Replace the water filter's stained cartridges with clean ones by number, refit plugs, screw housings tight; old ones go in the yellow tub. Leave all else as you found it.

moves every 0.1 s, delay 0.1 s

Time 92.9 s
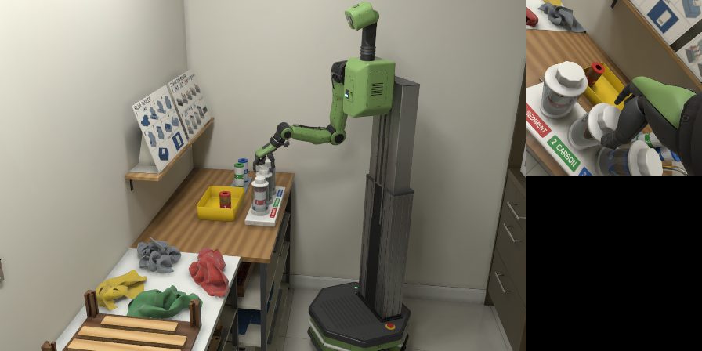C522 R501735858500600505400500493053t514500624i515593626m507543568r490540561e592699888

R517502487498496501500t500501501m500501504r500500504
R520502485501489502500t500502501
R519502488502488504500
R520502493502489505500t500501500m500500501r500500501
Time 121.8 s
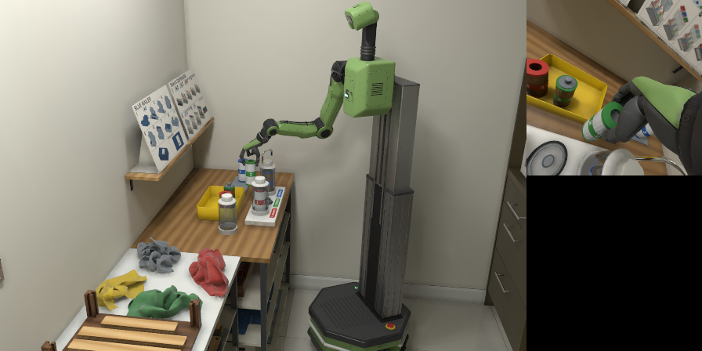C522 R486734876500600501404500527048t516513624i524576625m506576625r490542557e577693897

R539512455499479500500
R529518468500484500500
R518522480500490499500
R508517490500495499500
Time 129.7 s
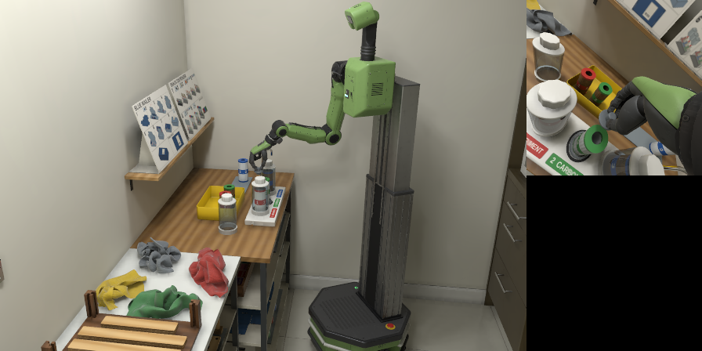C522 R497732858499600500400499502010t515533624i523559626m506557625r490543556e586698886

R511516501500498499500t501507498i499495498m500498499
R504508499
hold
hold
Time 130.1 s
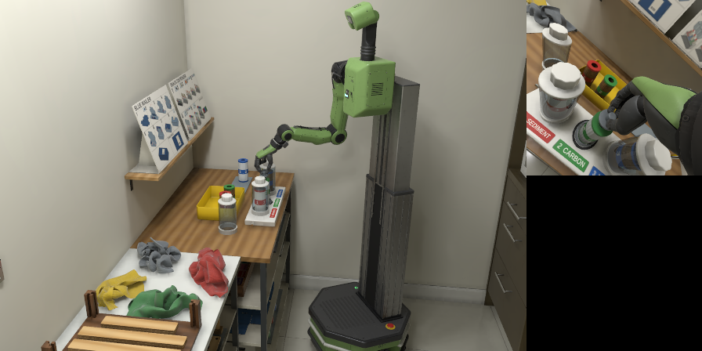C522 R501738859500600500400500500010t515533624i523559625m507558625r490543556e593698889

hold
hold
R500502501
R500505502
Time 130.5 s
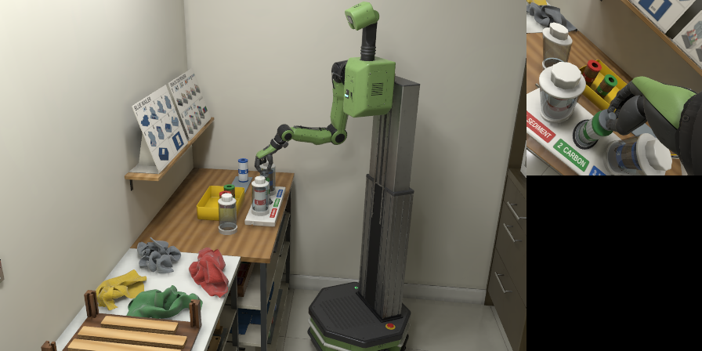C522 R502738859500600500400500500010t515533624i523559625m507558625r490543556e593699888

R501510502
R501513501500499500500
R500515500
R500517500500499500500
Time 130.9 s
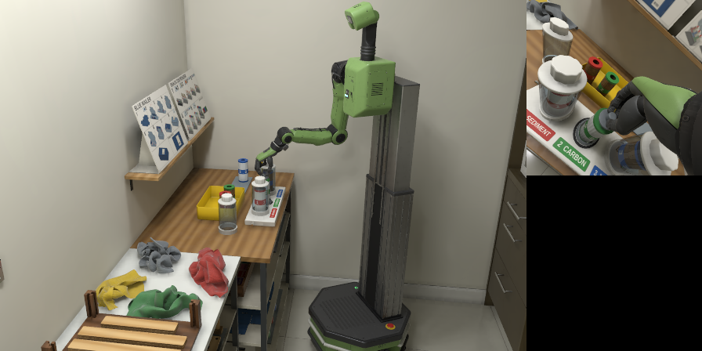C522 R502741859500600500400500499010t515533624i523559625m507557624r490543556e594699889

R500519501500499500500t502509498
R501519502t502510498i499495499
R500520502t501511497m499496499
R500519503501500498500
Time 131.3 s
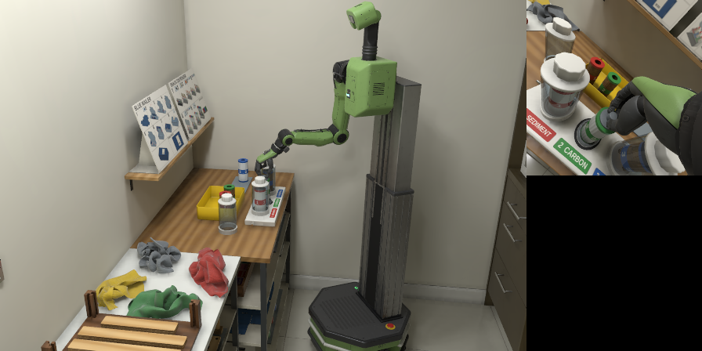C522 R502743858498600499400498497010t515534624i523559625m506558625r490543556e594699888

R500513504
R500507504501501498500
R500505504
hold
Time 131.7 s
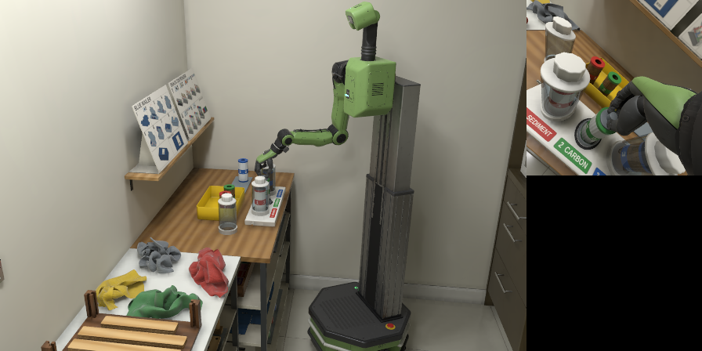C522 R501743858499600500400499498010t514533624i523558625m505558625r490543556e594699888

hold
hold
R500504503t501505499i500497499m500498499
R500503502t500499500i500499500m500499500
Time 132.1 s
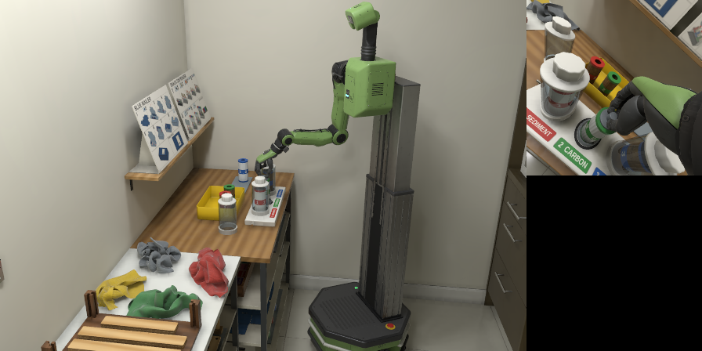C522 R502743859499600500400499498010t514533624i523558625m505558625r490543556e594699888

R500502502t500498500i500502500m500502500
R500499502500501499500t500497500i499503500m500503500
R500488501t500496500i500505500m500504500
R497475496500501500500t500492500i500510500m500510500r500499502
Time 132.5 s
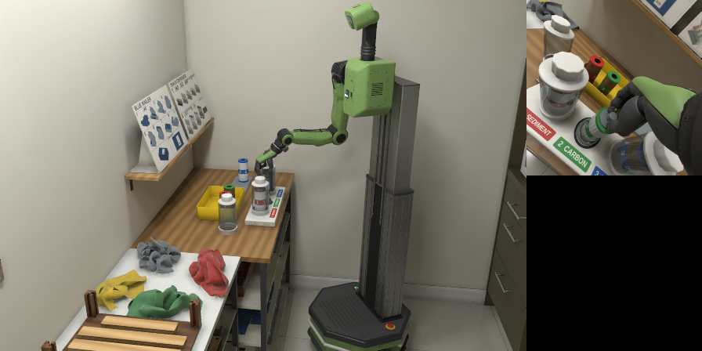C522 R502743859500600500400500499015t514531624i523561625m505560625r490543556e594699888

R487466482500498500500t500484500i500517500m500517500r500499505
R476467468500494500500t500478500i500523500m500524500r500498506
R468472458500490500500t501481500i500519500m501520500r500498506
R466478454500487500500r500499505
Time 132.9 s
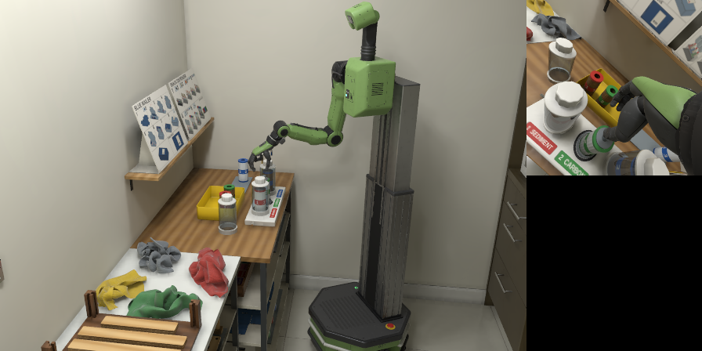C522 R495730851500600500400500494054t514512624i523581626m506581625r490541561e587699882

R466483452500486500500
R467488450500486500500m500502500
R468495449500486500500i500501500r500500501
R469503448500486500500
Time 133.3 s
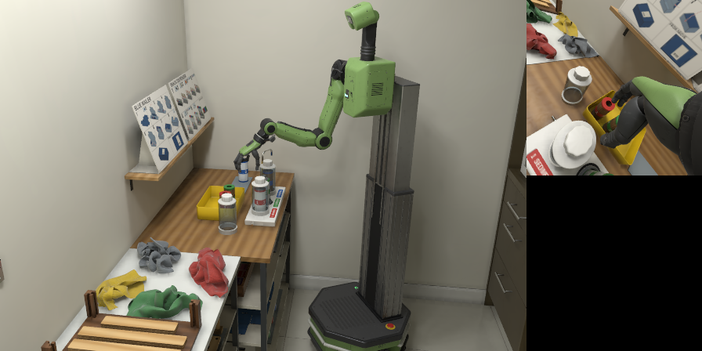C522 R481724831500600500403500474069t515504624i523588625m506589625r490540565e571697864

R470510448500487500500
R470515449499489501500
R471517452499490501500
R472518455500492501500
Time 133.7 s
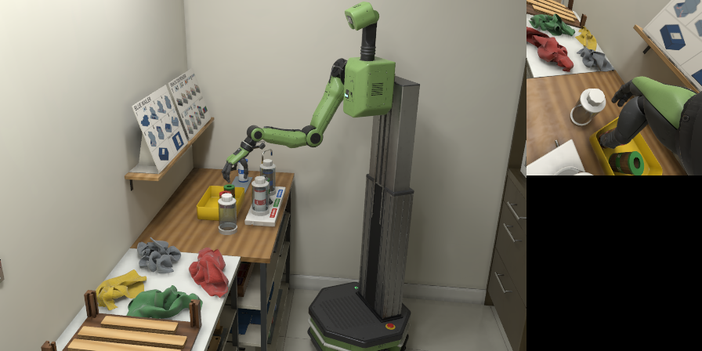C522 R468728810500600500410500457070t515504624i524589625m506589625r490540566e558689849

R477516463500494501500
R482514471500496500500
R490509484
R496503493499500501500
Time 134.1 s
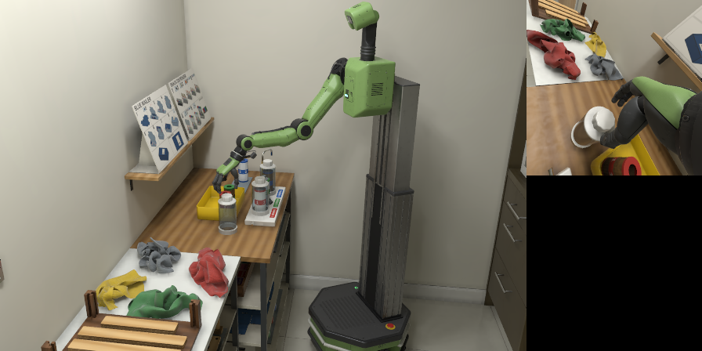C522 R459734796501600501414501450070t515504624i524589625m506589625r490540566e545678840

hold
hold
R501500500500500500500
R500501500
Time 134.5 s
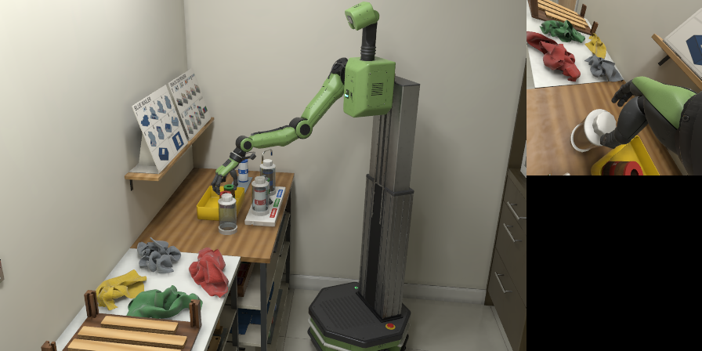C522 R459734795500600500414500450070t515504624i524589625m506589625r490540566e544676839

hold
Rt500506501i500497500m500497501
R499504501t500507501i500495500m500495501
R499510502500501500500m500495500
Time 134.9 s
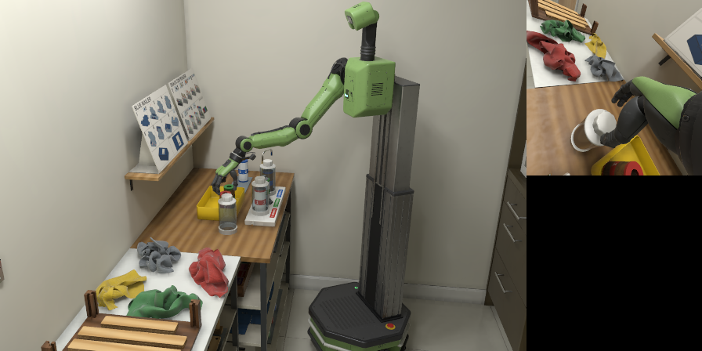C522 R459735795500600500414500450066t515507624i523588625m506588625r490540566e544676839

R499516502t500504500i500495500m500495500
R500518501i500495500m500495500
R500515500t500503500i500495500m500495500
R500510500t500503500i500495500m500495500
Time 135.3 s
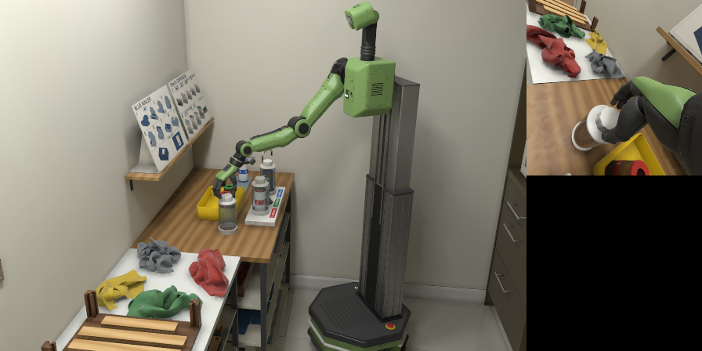C522 R458741795500600500413500451054t515512625i523581625m506581626r490540566e543675839

R500505500t500503500i500495500m500495500
Rt500504500i500495500m500495500
Rt500499500i500495500m500495500
Ri500495500m500495500
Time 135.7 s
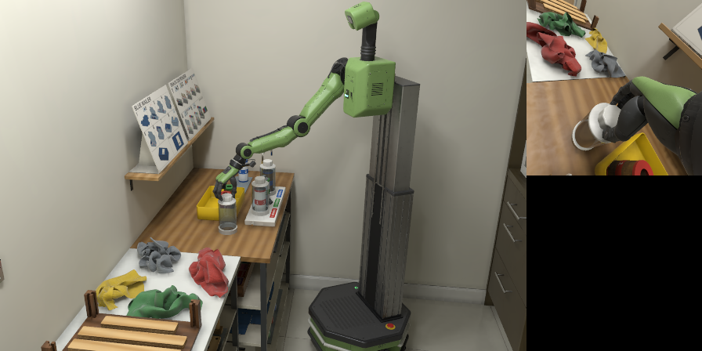C522 R458743795500600500413500451045t515515625i523575625m506575626r490540566e542674839

Ri500499500m500494500
Rt500508499i500498499m500498499
Rt501523496i499492498m500493497r500500498
Rt502536491i499485496m500488495r500500497
Rt503537490i498483496m500484494
Rt503537489i498481495m499482493r500500497
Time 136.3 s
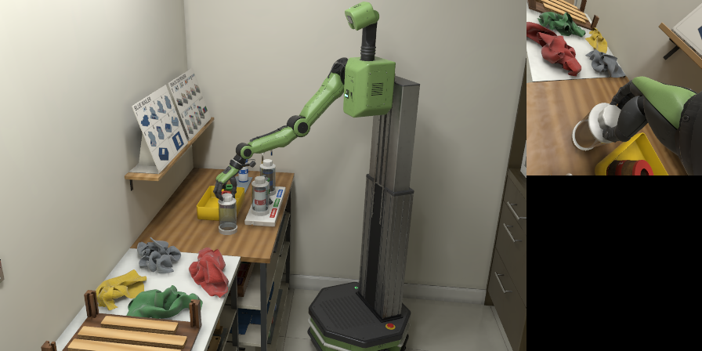C522 R458743795500600500413500451041t515516624i524573625m506572625r490540564e542674839

R500499500r500500497
R500486501m499482494
R500470503r500500497
R499453508500501500500
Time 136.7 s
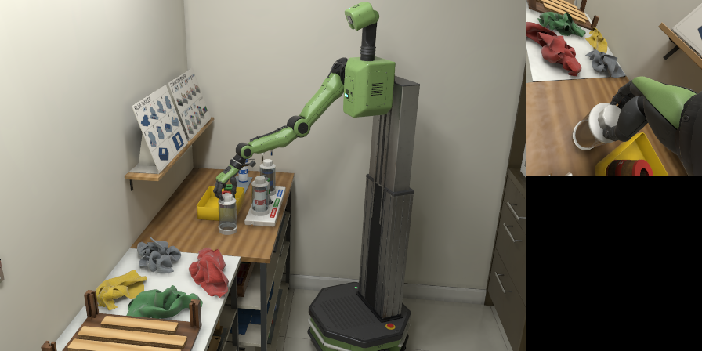C522 R458742796500600500413500451040t515517624i524573625m505572625r490540561e542675839

R500444515500502500500i498481495r500501497
R499439521500504500500
R500440526500506500500
R501444532500508500500r500501499
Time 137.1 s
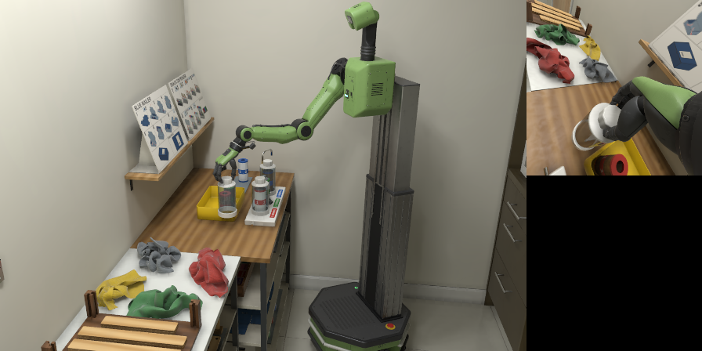C522 R458720801500600500412500453040t515517624i524573625m506572625r490541558e546679842

R505449538500509500500
R510457545500512499500
R515465551500515499500r500501499
R519475556500517499500
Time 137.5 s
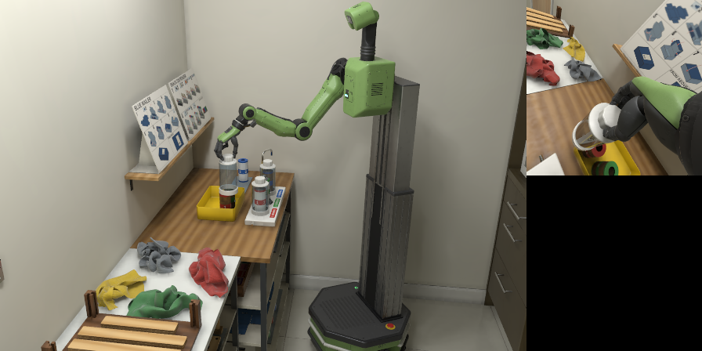C522 R460700816500600500406500465040t515517624i524572625m506572625r490542557e545681849

R522483558500518500500
R526489559500520500500
R530493558500521499500
R536496553500521499500
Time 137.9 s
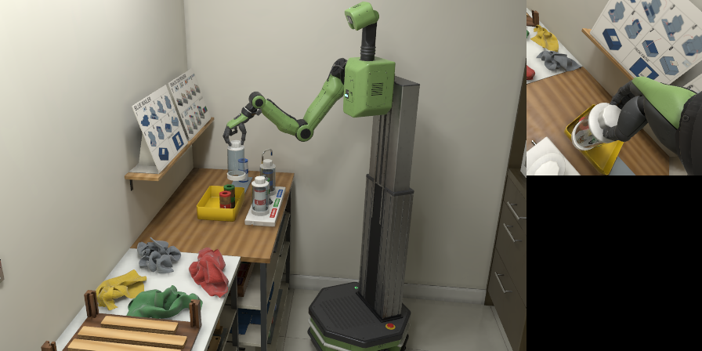C522 R470692838499600500401499490040t515517624i524572625m506572625r490543556e549686864

R542499547501519499500
R551504533501513500500
R556510519
R547525508500500499500
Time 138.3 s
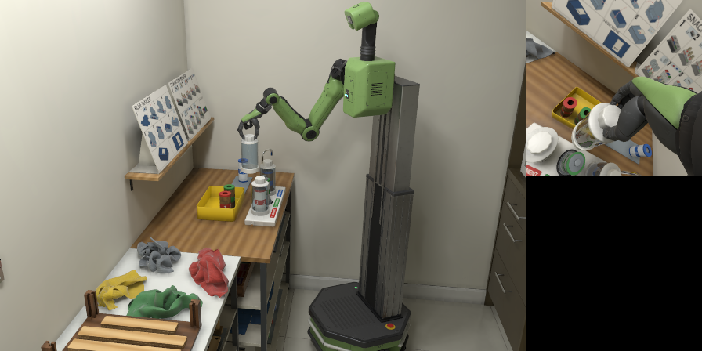C522 R487692857499600500401499515040t515517624i524572625m506572625r490543556e560691881

R530541503500496499500
R514554500500494499500
R504558500500493499500
R500551500500494500500
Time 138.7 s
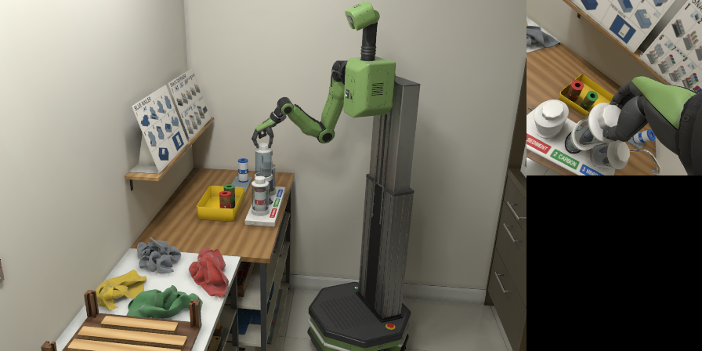C522 R501706859500600500401500511040t515517624i524572625m506572625r490543556e580697888

R500539499500496500500
R500523499
R500509499500499500500
hold
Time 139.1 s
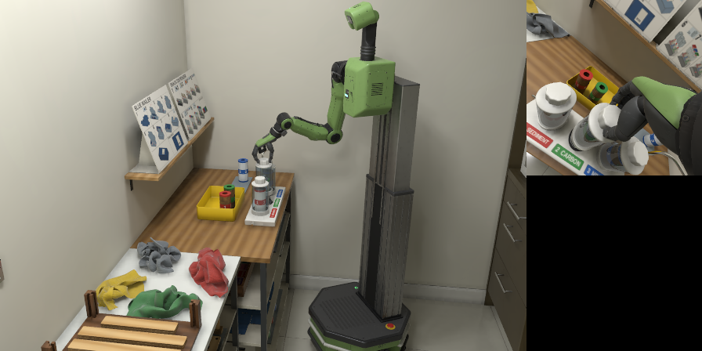C522 R501723859501600500400501505040t515517624i524572625m506572625r490543556e588698889

hold
hold
hold
hold
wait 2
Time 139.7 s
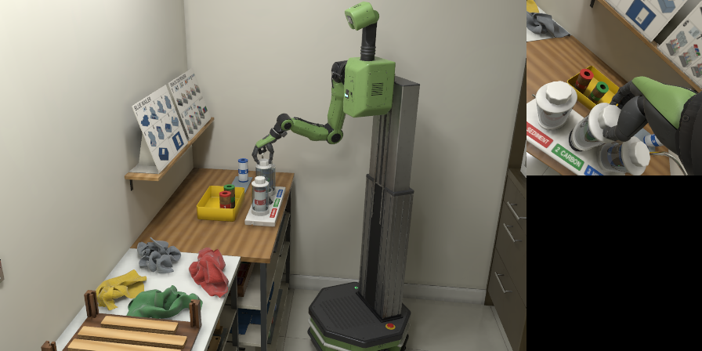C522 R501724859500600500400500505040t515517624i524572625m506572625r490543556e588698889

R501505501499501500500
R502511502t504536489i497481495
R502516501499500500500
R501516500499499501500
R501514500
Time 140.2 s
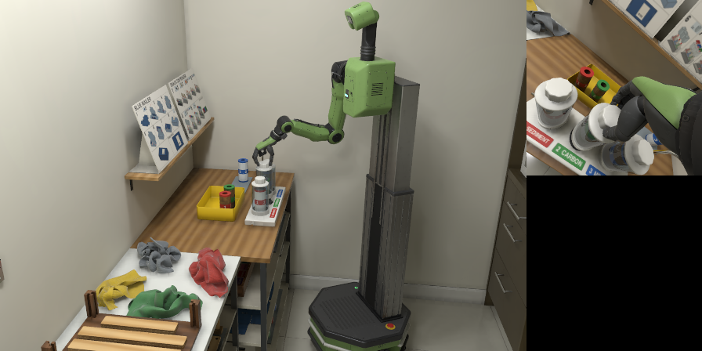C522 R501728859500600499400500506040t516517624i523573625m505572625r490543556e590698890

R501511500500499500500
R500508499
R500506499500499500500
R500504500
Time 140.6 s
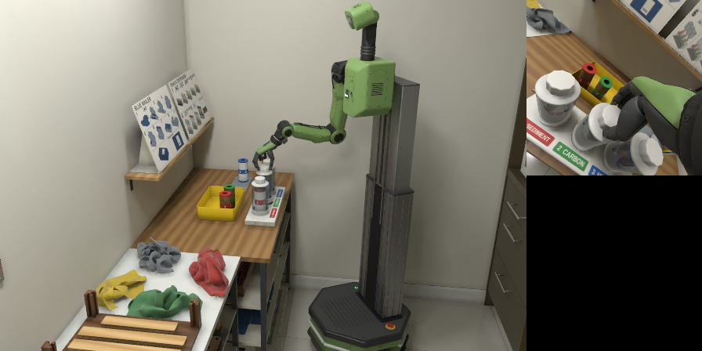C522 R501733859500600499400500504040t516517624i523573625m505572625r490543556e592698890

hold
hold
R501502503493510500500t502541486i498477494m500480492
R502501504485521501500t503548481i498474492m500477490
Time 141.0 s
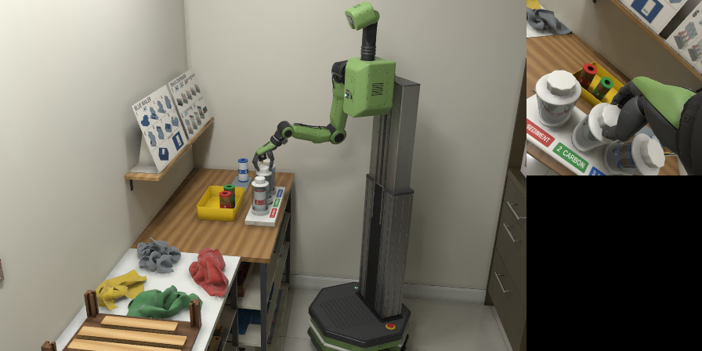C522 R501733859499600498400499504040t517517624i523573625m505572625r490543556e592698889

R502501506480527503500t504549480i498473492m500476490
R503500506479526504500i497473491
R503496504486516503500t505550479
R502493502495507501500
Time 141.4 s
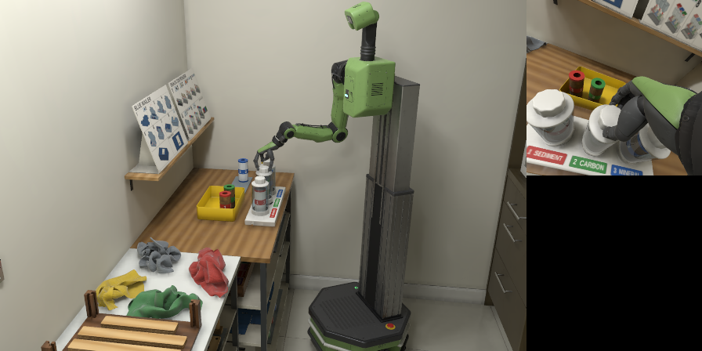C522 R501733859492597475406501535040t515516625i525572626m506571625r490543556e596697894

R501492501
Ri497475491
hold
hold
